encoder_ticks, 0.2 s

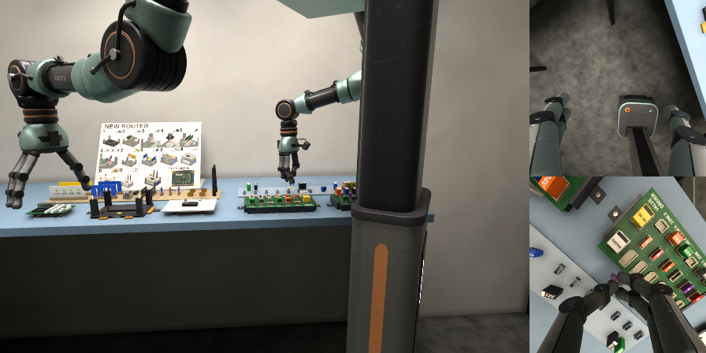R joints -23 34 98 32 -76 -76, 282 -409 82, -4 0 -100, 16 99 -1, 0, tips 0 -7 145, 12 7 147, -12 3 145. L joints 24 0 69 0 -93 90, 545 237 155, 0 0 -100, 0 -100 0, 126, tips 0 75 145, 12 -74 147, -12 -74 147. Torso joints 937. Base. Camera -186 606 334, 48 -85 -21, -87 -49 -1
1783,2435,3167,2417,1187,1185,0,0,-7,145,12,7,147,-12,3,145,2319,2048,2833,2047,992,3072,126,0,75,145,12,-74,147,-12,-74,147,937,0,0,2048

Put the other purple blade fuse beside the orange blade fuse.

1827,2344,3175,2322,1099,939,0,0,-2,143,12,-2,143,-12,2,145,2319,2048,2832,2048,992,3072,126,0,75,145,12,-74,147,-12,-74,147,937,0,0,2048
